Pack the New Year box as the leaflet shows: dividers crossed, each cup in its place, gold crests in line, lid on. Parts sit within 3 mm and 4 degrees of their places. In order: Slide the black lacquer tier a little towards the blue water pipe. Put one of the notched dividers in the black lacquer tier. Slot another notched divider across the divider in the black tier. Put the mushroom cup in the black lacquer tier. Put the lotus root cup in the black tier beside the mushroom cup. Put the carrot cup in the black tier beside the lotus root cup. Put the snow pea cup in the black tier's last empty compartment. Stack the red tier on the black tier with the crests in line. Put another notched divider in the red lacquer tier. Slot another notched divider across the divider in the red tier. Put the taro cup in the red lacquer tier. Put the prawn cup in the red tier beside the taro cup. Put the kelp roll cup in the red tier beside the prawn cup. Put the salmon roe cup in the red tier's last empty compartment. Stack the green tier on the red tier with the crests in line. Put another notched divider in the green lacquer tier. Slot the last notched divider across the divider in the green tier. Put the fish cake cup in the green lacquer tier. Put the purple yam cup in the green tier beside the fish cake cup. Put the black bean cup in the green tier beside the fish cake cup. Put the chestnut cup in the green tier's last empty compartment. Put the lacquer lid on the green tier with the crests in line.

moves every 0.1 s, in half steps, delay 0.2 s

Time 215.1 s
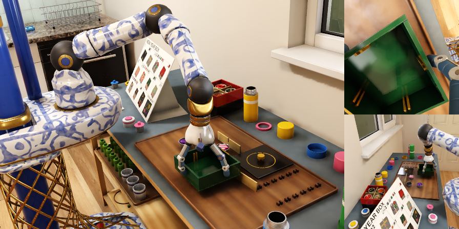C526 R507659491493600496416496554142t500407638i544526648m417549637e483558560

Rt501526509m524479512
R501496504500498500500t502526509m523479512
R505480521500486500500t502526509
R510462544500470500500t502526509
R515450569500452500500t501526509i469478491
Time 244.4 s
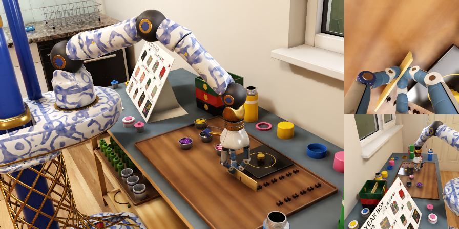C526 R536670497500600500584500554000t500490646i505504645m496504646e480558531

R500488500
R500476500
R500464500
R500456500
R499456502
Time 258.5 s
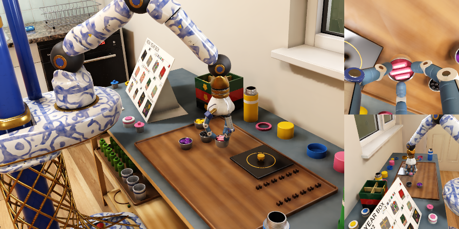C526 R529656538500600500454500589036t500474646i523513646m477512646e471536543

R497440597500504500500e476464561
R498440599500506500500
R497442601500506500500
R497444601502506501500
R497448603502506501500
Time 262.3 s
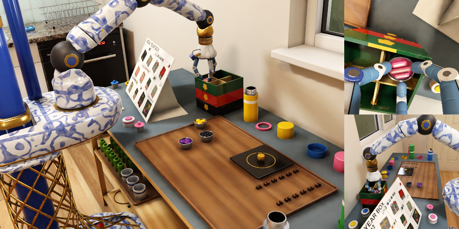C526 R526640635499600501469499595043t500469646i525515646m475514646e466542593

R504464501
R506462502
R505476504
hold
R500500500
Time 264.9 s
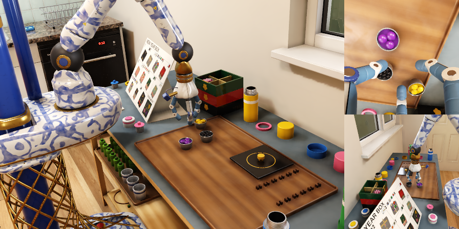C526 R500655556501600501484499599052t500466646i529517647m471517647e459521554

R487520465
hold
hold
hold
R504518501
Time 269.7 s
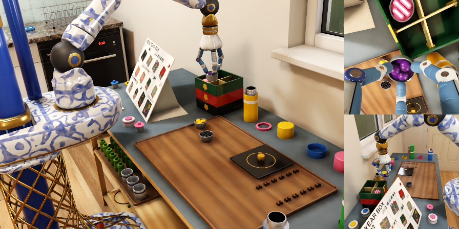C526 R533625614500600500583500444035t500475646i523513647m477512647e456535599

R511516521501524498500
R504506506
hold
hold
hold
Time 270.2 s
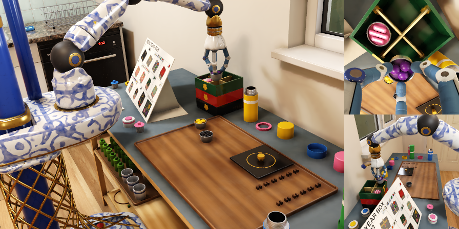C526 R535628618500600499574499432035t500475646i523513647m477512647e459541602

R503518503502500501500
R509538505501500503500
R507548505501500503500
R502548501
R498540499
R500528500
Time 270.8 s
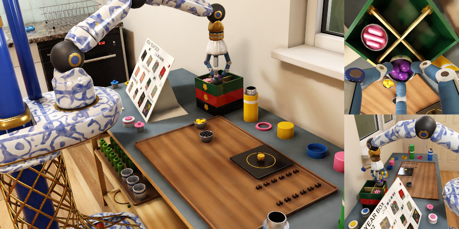C526 R536636619499600500574501432035t500475646i523513647m477512647e462546603

R500514500
hold
hold
R500500500
Rt500511496
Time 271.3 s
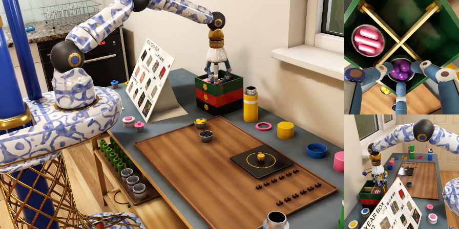C526 R536641619499600500574501432035t500475646i523513647m477512647e463547603

Rt500507497i489494495m511494495
Rt500501499i497498498m504499498
Rt500497500i502501499m498502499
Rt500496500i503502499
Rm497503500
R500498500t500497500i503502500m497502500
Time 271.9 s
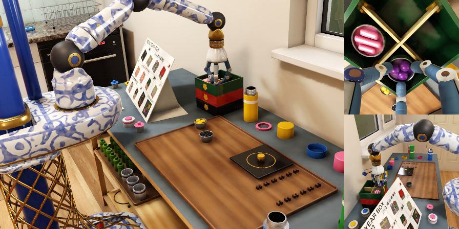C526 R536641619499600500574501432037t500473646i523513646m477513646e463548603

R500492500t500495500i505503500m495503500
R500486500
R500478500
R500470500i501501500
R500462500
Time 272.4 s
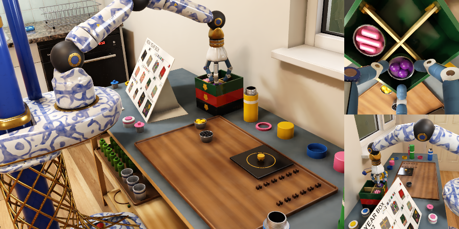C526 R536639619499600500574501432050t500467646i529517646m472517646e462546603

R498462499
R501476498
R500490500
R500498500
hold
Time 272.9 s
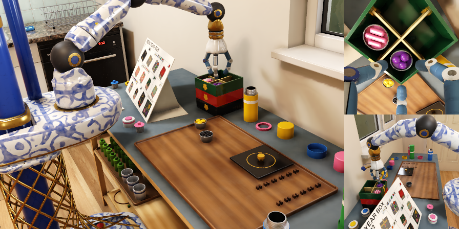C526 R536632619499600500574501432052t500466646i529517646m471517646e461543602

R498500495
R492502469e492488499
R483504441
R474510418
R471516404500498500500
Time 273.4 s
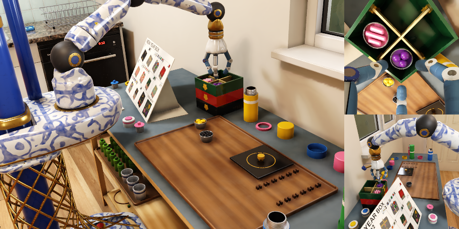C526 R535632615499600500574501433052t500466646i529517646m471517646e459541601

R470528402
R471538404
R471546409
R473550411
R473550411
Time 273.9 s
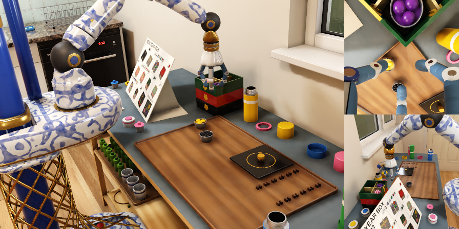C526 R527640589500600501574501433052t500466646i529517646m471517646e459533593

R473552411498500499500
R473552411
R474552414
R478544426
R483534443500498500500
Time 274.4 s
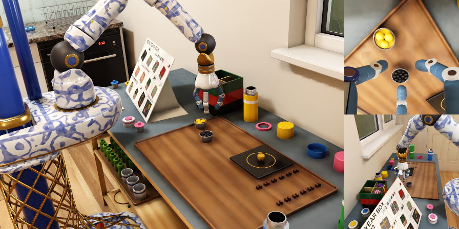C526 R520653568500600500574500433052t500466646i529517646m471517646e465533582

R490518469
R495506490
hold
hold
R502520501
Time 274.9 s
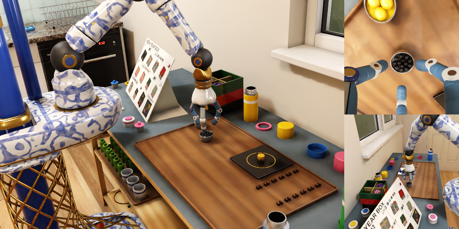C526 R517659558500600500575500434052t500466646i529517646m471517646e468535578

R504542501
R504544501
R502530501
R500514500
hold
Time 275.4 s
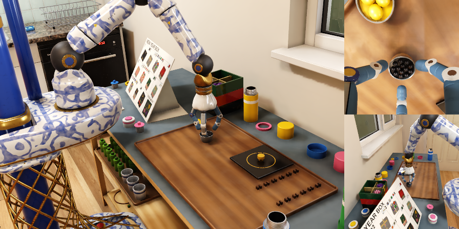C526 R517667558500600500575500434052t500466646i529517646m471517646e471540577

hold
Rt500502500i498499500m502499500
Rt500508500i493496500m506496500
Rt500511500i490494500m510494500
Ri490494500m507496500
Rt500502498i497498498m503498498
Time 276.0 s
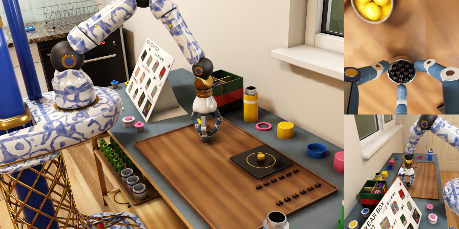C526 R518667558500600500575500434044t500471647i526515647m474515647e472540577

Rt500504497i494496496m506496496
Rt500506498i492495497m508495497
Rt500508499i491495498m509495498
Ri490495497m510495497
R498500499t500507498i489494496m511494496
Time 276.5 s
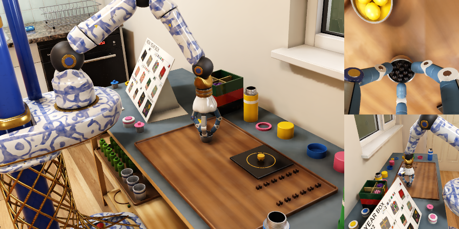C526 R518667558500600500575500434036t500475646i523513646m476513646e471540577

R498498499t500508497i488493495m512493495
R500490500i487493495m513493495
R500478500
R500466500
R500460500
R499472502
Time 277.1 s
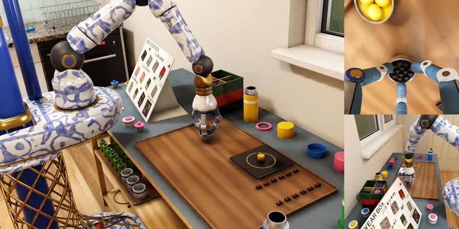C526 R518663558500600500575500434036t500476646i523513647m477513646e470537577

hold
hold
R501498498
R501494503
R506476524500492500500
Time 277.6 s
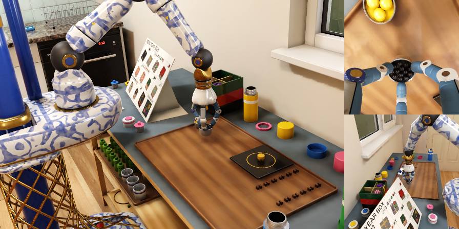C526 R518659558500600500575500434036t500476646i523513647m477513646e468535578

R514454550498484499500
R519436571499476497500
R522426580499472497500
R523424583498472499500e464478536
R524422585500472500500e467484533
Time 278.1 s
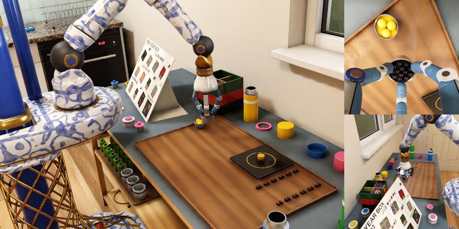C526 R522645573502600499586498448036t500476646i523513647m477513646e461530584

R527426591501470498500
R525432590501468498500
R526440597501466498500
R528450604499466497500
R531464607499464497500
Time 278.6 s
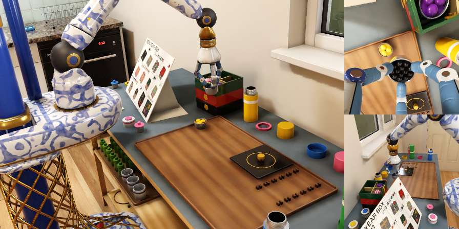C526 R528628595503600500596497472036t500476646i523513647m477513646e454527591

R532476612501462498500
R532486610501462498500
R532496610501462498500
R531508613503460497500
R531518609503462497500
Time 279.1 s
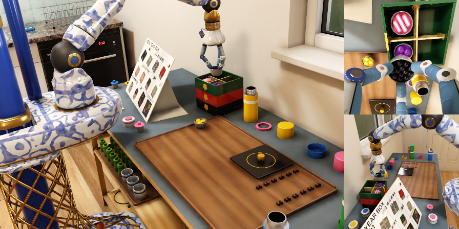C526 R536622624504600500600496505036t500476646i523513647m477513646e459538599

R525526588503470497500
R520528567503478499500
R512518536501488498500
hold
hold
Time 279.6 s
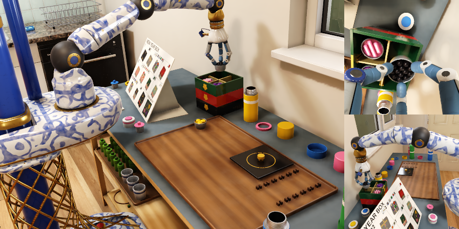C526 R542628644505600502595495529036t500476646i523513647m477513646e467558604

R501498498503500499500
hold
hold
R496518499499498504500
R494536500497498508500
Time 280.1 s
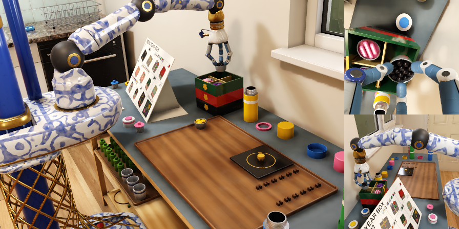C526 R542628644506600503595494530036t500476646i523513647m477513646e467557604

R496550499
R498548499499500504500
R498540499
R500530500
R500516500
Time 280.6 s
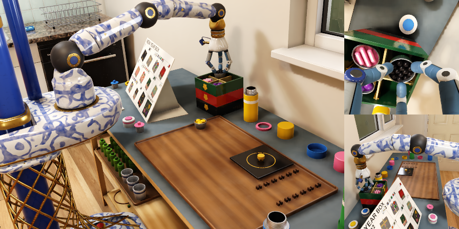C526 R541639644501600501595498531036t500476646i523513647m477513646e469565605

hold
hold
hold
R501498498
hold
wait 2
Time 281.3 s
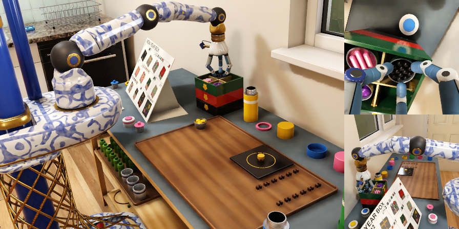C526 R541641644501600501595498531036t500476646i523513647m477513646e470566605

Rt500507497i489494495m512493495
Rt500503498i494497497m507496497
Rt500497500i500500499m501500500
Rt500496500i502502500m498501500
Rt500496501i503502500m498502500
Ri502502501
R500496500t500494500i505503500m495503500
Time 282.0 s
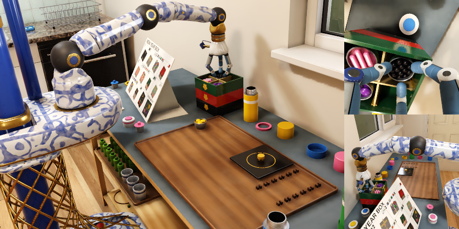C526 R541641644501600501595498531041t500471646i525514646m475514646e470566605

R498490499t500495500
R499480497
R501472498i502501500
R503466497
R505462491
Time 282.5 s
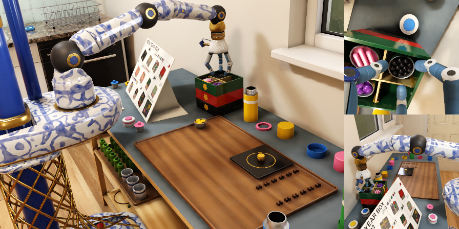C526 R541638644501600502595498531051t500466647i529517646m471517646e469564604

R505468491
R502484494
hold
hold
R487492472
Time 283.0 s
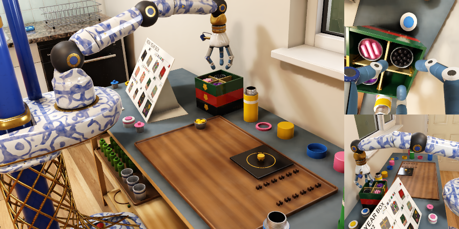C526 R542632642501600501595498531051t500466647i529517646m471517646e470562603

R471486438
R456482411
R449488401e452396474
R448498396497500501500
R447506395497498503500
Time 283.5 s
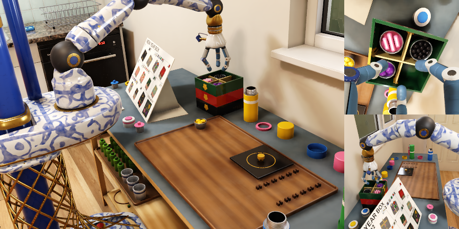C526 R534629627502600502595498531051t500466647i529517646m471517646e461540599

R450520397
R453538402
R456558410
R460574422
R467586433497500503500
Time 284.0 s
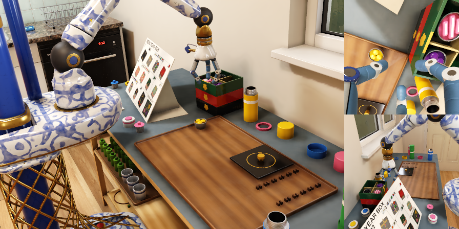C526 R520639599501600501595499531051t500466647i529517646m471517646e455527589

R472590443
R478582454
R483566466
R490536481
hold
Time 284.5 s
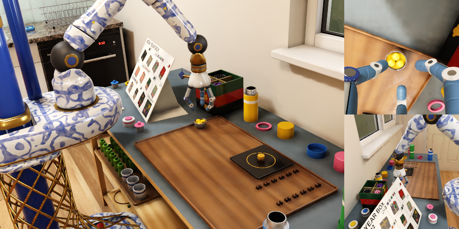C526 R515658587500600500595500532051t500466647i529517646m471517646e462532586

hold
hold
R499520497
R498540495
R499540496
R501528498
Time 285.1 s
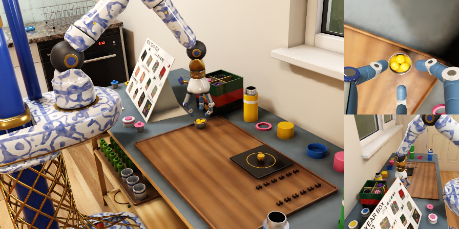C526 R514663586500600500595500531051t500466647i529517646m471517646e465535585

R498514499
hold
hold
Rt500503500i498499500m502499500
Rt500508500i493496500m507496500
